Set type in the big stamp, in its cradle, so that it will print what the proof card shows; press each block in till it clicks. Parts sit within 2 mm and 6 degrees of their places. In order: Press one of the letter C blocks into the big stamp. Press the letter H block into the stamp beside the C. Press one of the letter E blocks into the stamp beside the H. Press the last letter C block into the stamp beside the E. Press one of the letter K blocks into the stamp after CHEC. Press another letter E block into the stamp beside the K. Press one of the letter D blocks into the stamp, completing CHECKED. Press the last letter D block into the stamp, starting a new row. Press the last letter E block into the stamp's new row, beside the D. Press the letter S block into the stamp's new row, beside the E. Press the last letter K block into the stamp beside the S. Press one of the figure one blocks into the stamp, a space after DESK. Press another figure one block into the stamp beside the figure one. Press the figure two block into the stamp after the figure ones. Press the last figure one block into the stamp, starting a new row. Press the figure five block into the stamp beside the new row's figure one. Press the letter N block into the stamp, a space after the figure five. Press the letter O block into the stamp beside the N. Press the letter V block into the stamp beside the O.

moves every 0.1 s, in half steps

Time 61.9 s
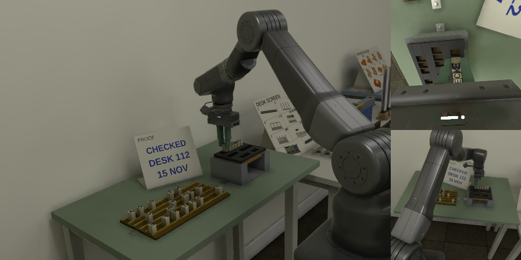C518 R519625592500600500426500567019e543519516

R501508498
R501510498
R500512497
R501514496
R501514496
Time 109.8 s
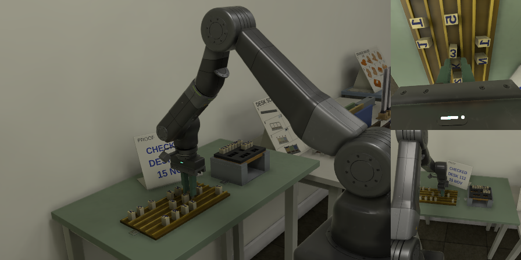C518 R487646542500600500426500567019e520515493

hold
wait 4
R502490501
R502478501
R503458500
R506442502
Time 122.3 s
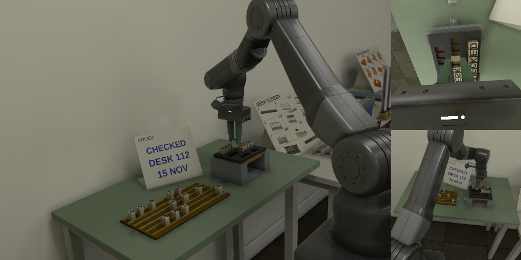C518 R528620588500600500425500567019e549511512

R503520503
R500512497
hold
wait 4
R498496496
hold
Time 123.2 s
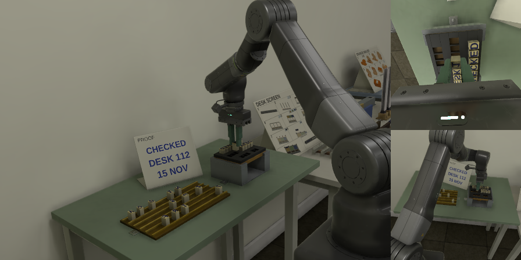C518 R528623588500600500425500567019e548513513

hold
hold
R501508496
R501516496
R501516496
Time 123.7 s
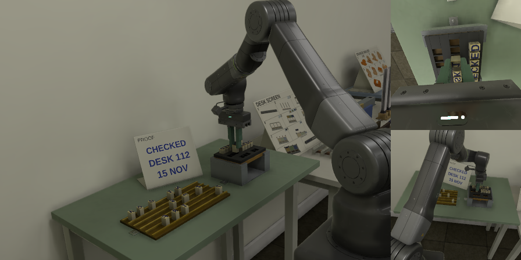C518 R528625587500600500425500567019e548513513

R501510498
R501508498
R500508497
R500512497
R500514497
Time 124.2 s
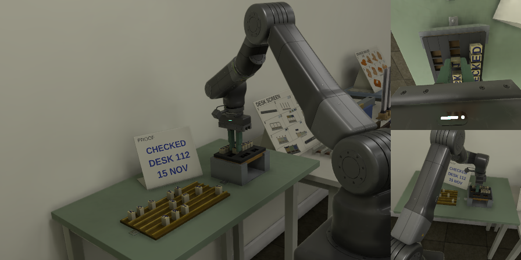C518 R528628588500600500425500567019e547515514

R500516497
R500516497
R500518497
hold
hold
R500510497500502500510
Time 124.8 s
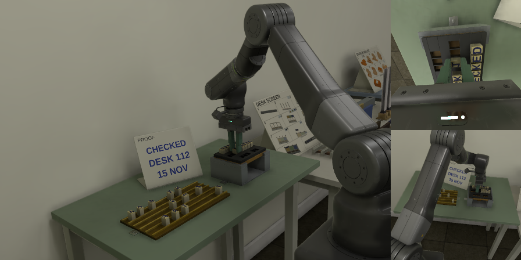C518 R528628588500600500425500567019e547515515

R500502497500502500508
R500500497
hold
hold
hold
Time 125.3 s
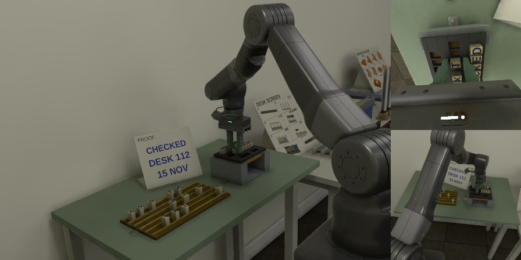C518 R528629588500600500426500567029e547515515

hold
hold
hold
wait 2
R501488498
R500476497
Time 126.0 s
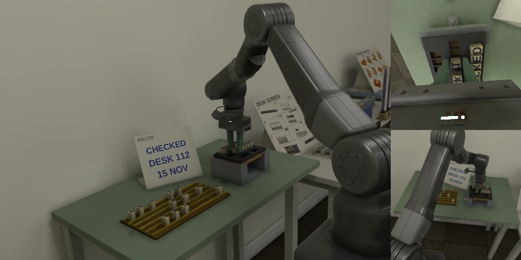C518 R528628587500600500426500567027e547515515

R494460492
R481452482
R459456465
R434470448
R413488433
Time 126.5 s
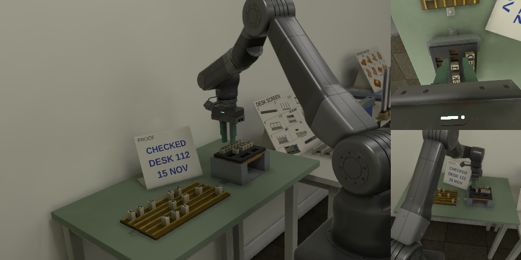C518 R520618581500600500426500567027e545509507

R400504419
R395516417
R395526417
R398534420
R400540419
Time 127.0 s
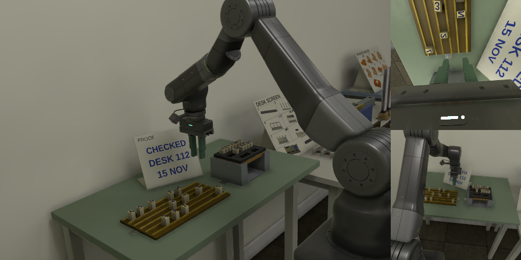C518 R493623560501600500426500567027e531509496

R407548425
R414554431499502502500
R434556448
R457554464
R479542482
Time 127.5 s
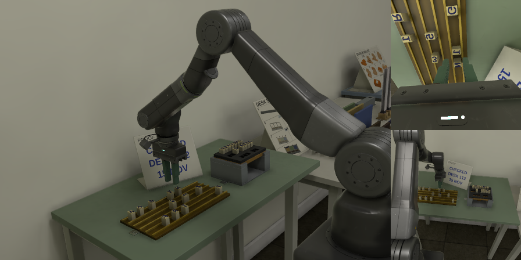C518 R473638545501600500427501568027e517517491

R492528494
hold
R503502500
hold
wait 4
R502500501
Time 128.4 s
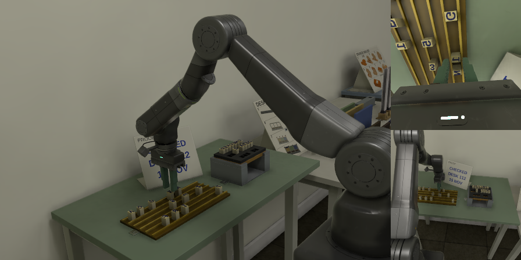C518 R472641544500600500427500568027e515520492

hold
hold
hold
R503510497
R503520497
R501520498
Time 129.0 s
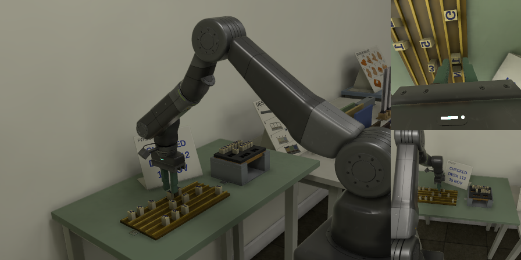C518 R472643544500600500427500568027e514521492

R500512500
hold
hold
hold
R503500500502500501473
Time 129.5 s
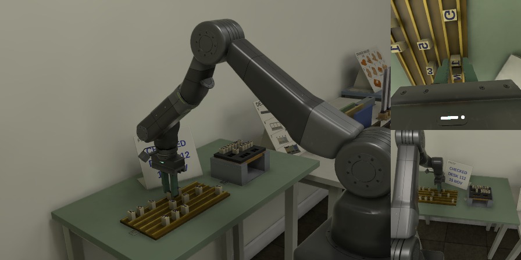C518 R472646544500600500427500568027e514522493

hold
R501498498
hold
R501498498
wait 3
R501494498
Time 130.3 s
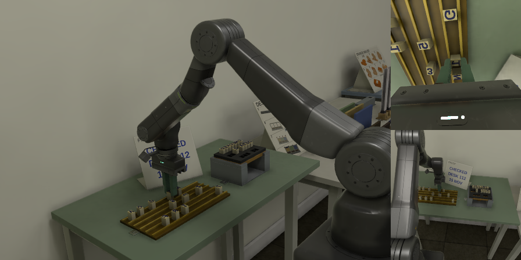C518 R472646544500600500427499568019e514522492

R501488498
R501478498
R503470500
R504458501
R507452504498504499500
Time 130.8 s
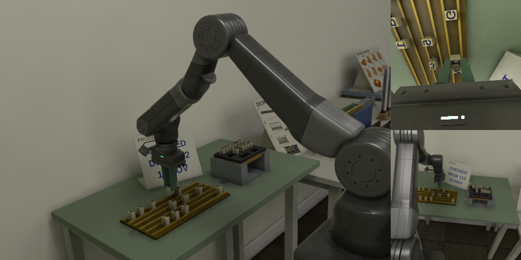C518 R472640544500600500427499568019e516518491

R515444510498516499500
R527444517500532500500
R541444529500558500500
R553448536500578500500
R561456543500592500500
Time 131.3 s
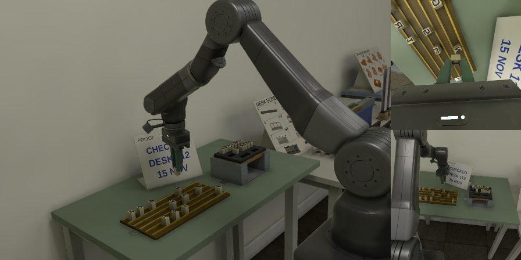C518 R478627549500600500452500588019e524510491

R564462545500598500500
R567470548500600500500
R568474549500600500500
R571480549500600500500
R570482551500600500500
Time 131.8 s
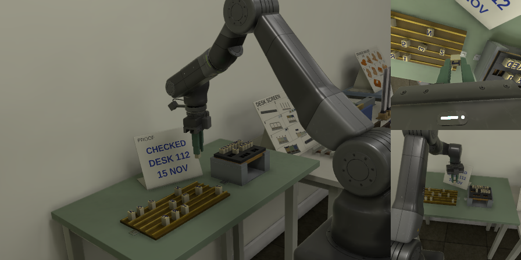C518 R498618563499600500548500588019e535506497

R568486549500600500500
R570490548500600500500
R568494546501600498500
R565498547501600498500
R556502542500600500500
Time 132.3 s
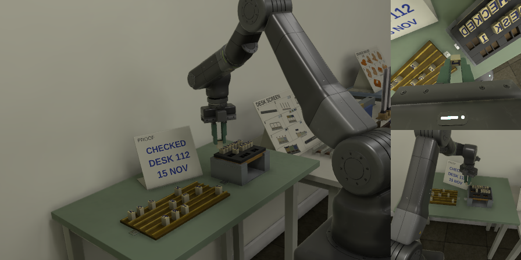C518 R516616577500600500599500515019e544506504

R548506533500600500500
R539512525500594500500
R529516519500584500500
R517520511500564500500
R506520502500540500500
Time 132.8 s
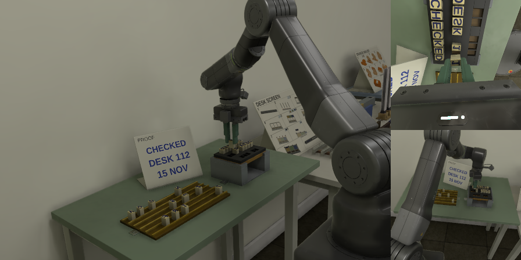C518 R525620584500600500580500440019e547510510

R501518498502520501500
R500510497
R501504496
hold
hold
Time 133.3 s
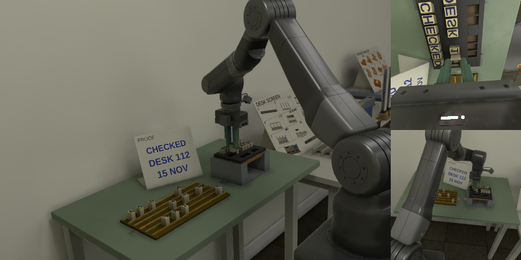C518 R525623584499600500575501433019e547511510

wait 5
R498506499
R498514499
R500514497
R501510496
R501510496
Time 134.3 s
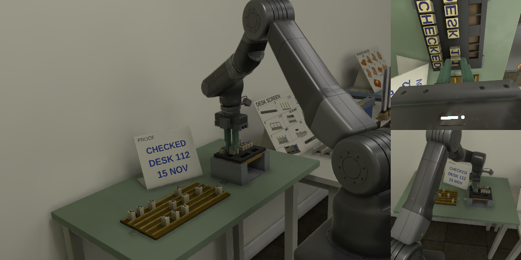C518 R525625584499600500575501433019e546512511

R500510497
R500512497
R500514497498502499500
R500516497
R500516497500500500500
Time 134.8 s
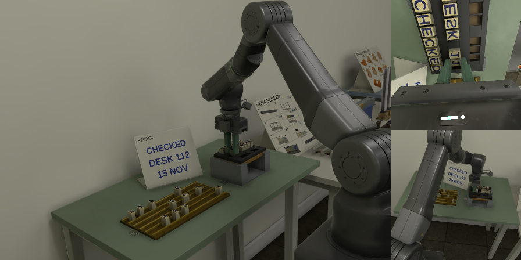C518 R525628584500600500574500433019e546514513

R500518497
hold
hold
R500508497500500500510
R500502497500500500508
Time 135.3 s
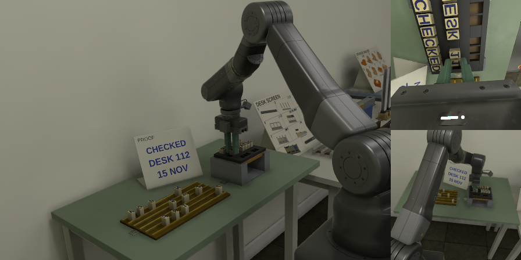C518 R525628584500600500574500433019e545514513

R500500497
hold
hold
hold
hold
hold
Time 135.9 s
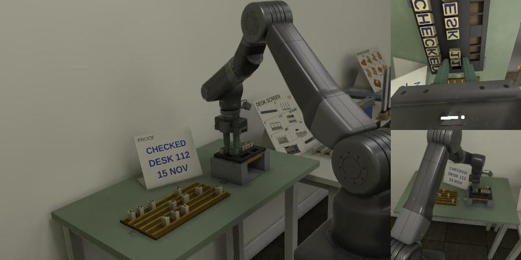C518 R525629584500600500574500433027e546514513

hold
R501488498
R500478497
R497468495
R492464488
R478472471
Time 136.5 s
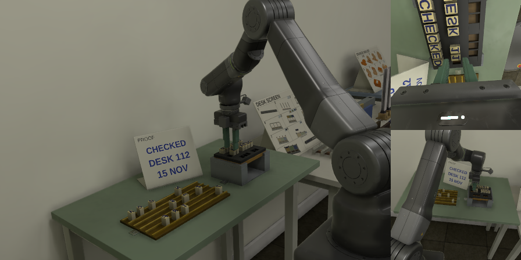C518 R524623583500600500574500433027e546511510

R460484454
R443502437
R435516425
R429530417
R427540416
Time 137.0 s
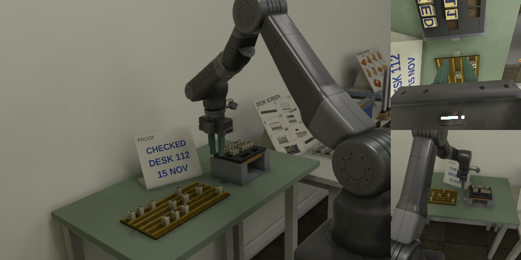C518 R509625566500600500574500433027e539507501

R430550421
R440552432
R457550448
R473546467
R487536484
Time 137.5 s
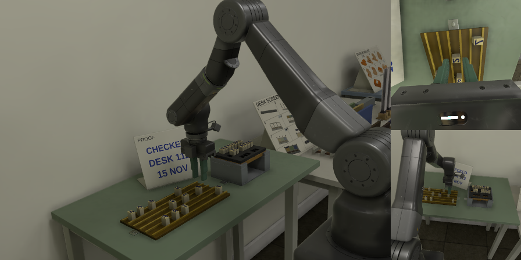C518 R495638551500600500574500433027e527512496

R496522492
R500510497
R501502498
hold
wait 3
R503498500
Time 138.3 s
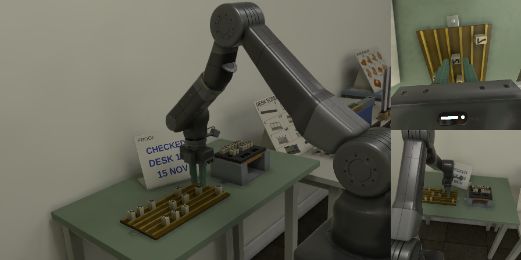C518 R495641550500600500574500433027e526513497

hold
hold
hold
R501510498
R501522498
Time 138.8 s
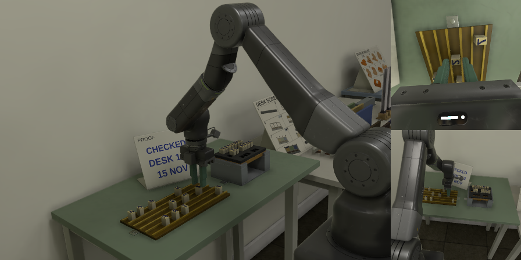C518 R495643550500600500574500433027e526514497

R501522498500502500500
R500514500
hold
R501500498
hold
hold
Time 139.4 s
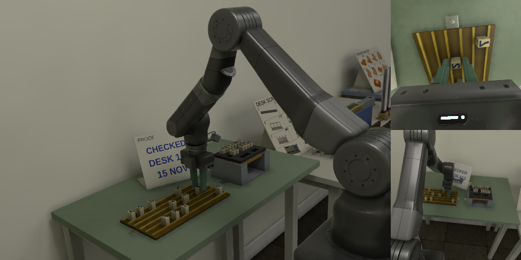C518 R495646550500600500574500433027e525516499

R501498498500500500473
hold
hold
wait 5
R501496498
R500492497
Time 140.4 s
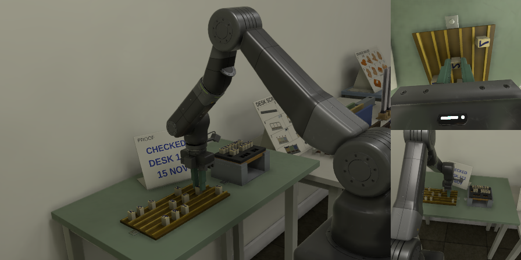C518 R495646550500600500574500433019e525516499

R500488497
R501482498
R501476498
R503470500
R503464500
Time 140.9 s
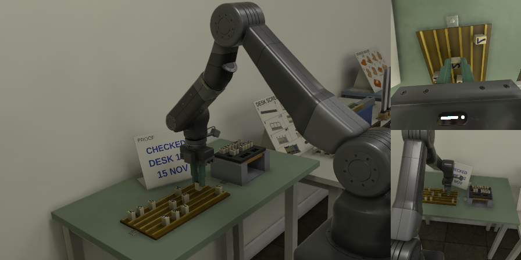C518 R495641550500600500574500433019e526513497

R505460504500496500500
R509456511500484500500
R517454517500468500500
R525454523500442500500
R531456531500420500500
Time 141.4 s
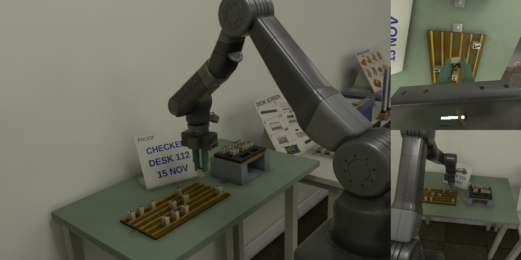C518 R498629554500600500588500453019e532507495

R535458537500408500500
R538464539500402500500
R539468541500400500500
R539470543500398500500
R541476545500398500500
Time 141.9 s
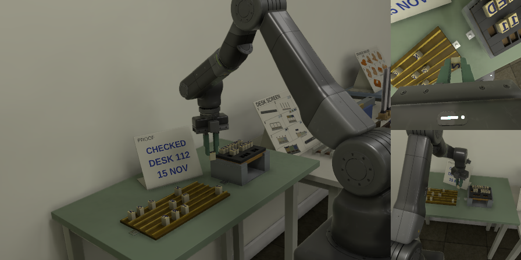C518 R508620565500600500592500539019e539505499

R542480543501398498500
R539486541501398498500
R536488538500398500500
R533494533500398500500
R529498527502398501500
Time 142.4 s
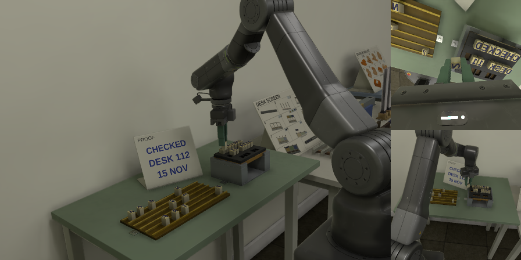C518 R518617576500600499523501597019e545506504

R522502524502398501500
R517506520500400500500
R514514512501406498500
R509516505503416500500
R504516501502436501500
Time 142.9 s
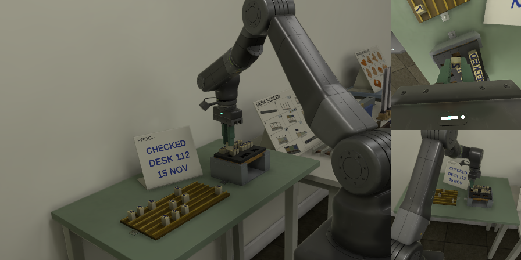C518 R522620581500600500440500580019e546508507

R501516498500458500500
R500512497500480500500
R500506497
R500502497500498500500
hold
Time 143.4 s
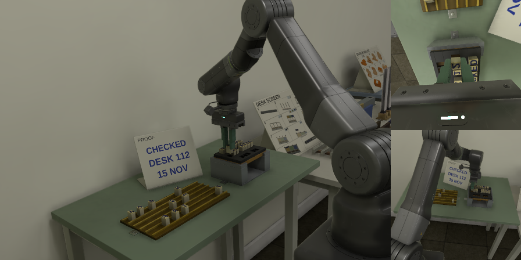C518 R522623581500600500426500567019e545510509

hold
hold
hold
R503506497
R503514497
R500516497
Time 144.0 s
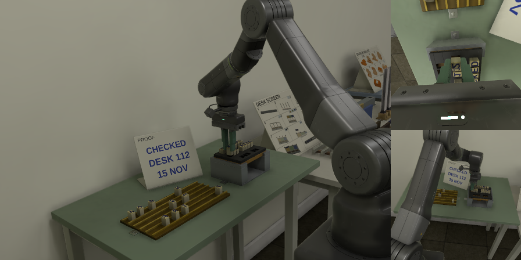C518 R522624581500600500426500567019e545511509

R500510497
R500508497
R501508498
R501516498
R501516498
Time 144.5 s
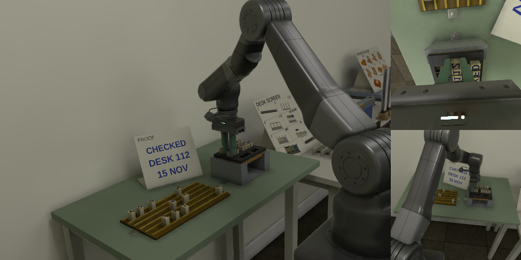C518 R522628581500600500426500567019e544512510

R500516497
R501516498
R501518498
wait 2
R501510498500500500510
R501502498500500500508
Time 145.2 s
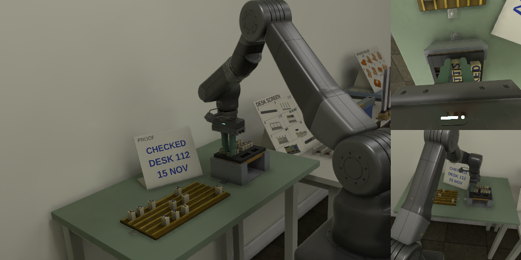C518 R522628581500600500426500567019e544513511

R501500498
hold
hold
hold
hold
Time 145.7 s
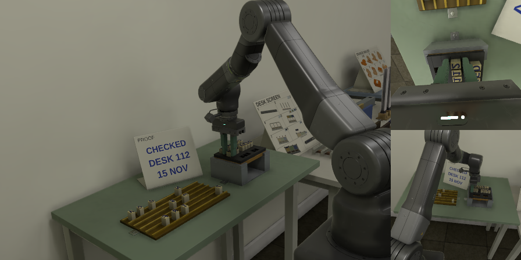C518 R522629581500600500426500567027e544513511

hold
R500498497
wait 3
R500488497
R499474494
R493458486
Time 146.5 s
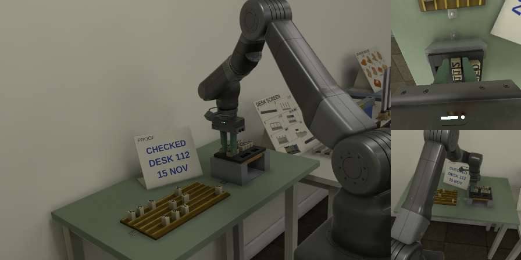C518 R522626580500600500426500567027e545511510

R485450474
R468454447
R453470422
R440490400
R433508390
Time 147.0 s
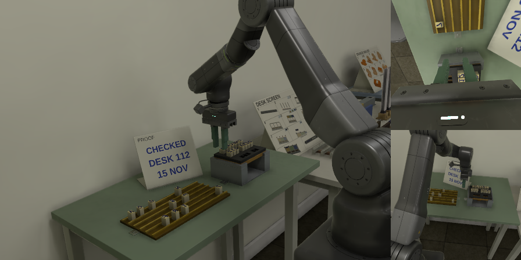C518 R512617565500600501426500567027e542502497

R432524385
R432532385
R432540388
R435546391
R440552400
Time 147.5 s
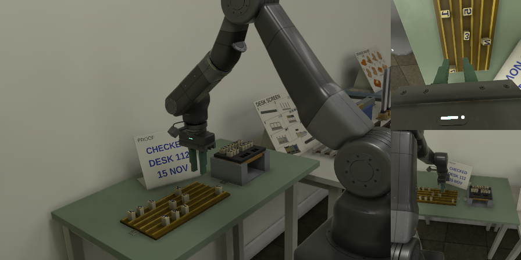C518 R496625538500600501426500567027e531500484

R447552411
R458550429
R471546450
R486538473
R496526489
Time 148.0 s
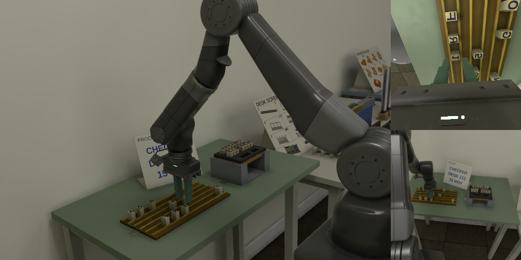C518 R484640519500600500426500567027e520506478

R501512498
hold
hold
hold
R503510500
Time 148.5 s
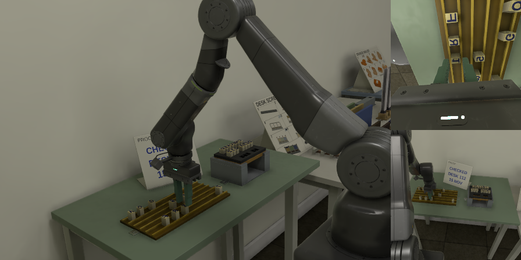C518 R484642519500600500426500567027e519507479

R503520500
R503522500
R500512500
R501506498
hold
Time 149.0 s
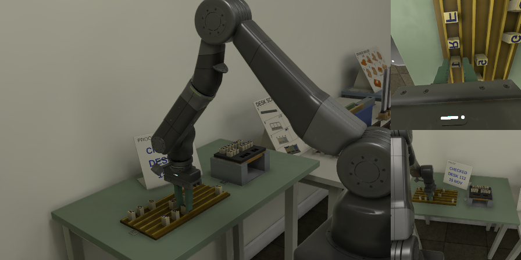C518 R484646519500600500426500567027e517509480

hold
hold
R503498500500502500473
hold
R501498498500500500500
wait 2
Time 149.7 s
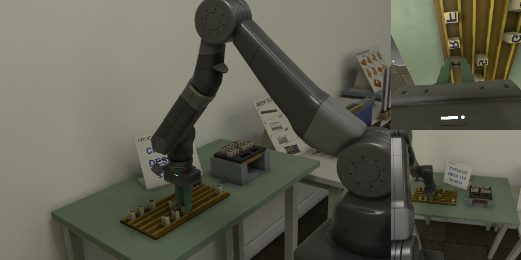C518 R484646519500600500426500567019e517509480

hold
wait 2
R502490501
R502480501
R503464500
R504452501500502500500
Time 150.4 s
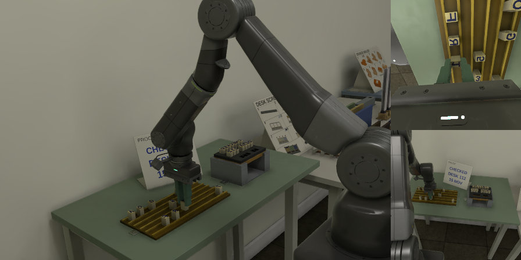C518 R484642519500600500426500567019e519507479

R514440514500516500500
R527434530500532500500
R543436549500558500500
R557440566500580500500
R566450576500592500500
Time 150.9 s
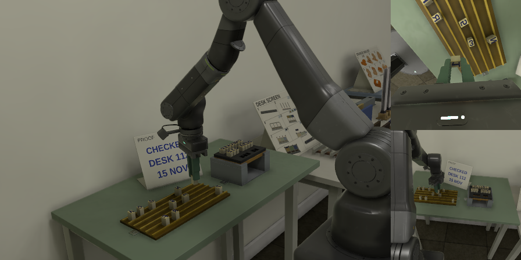C518 R492626529500600500458500591019e531498480

R571458580500598500500
R574466583500600500500
R574470586500600500500
R574474586501600498500
R574478586501600498500
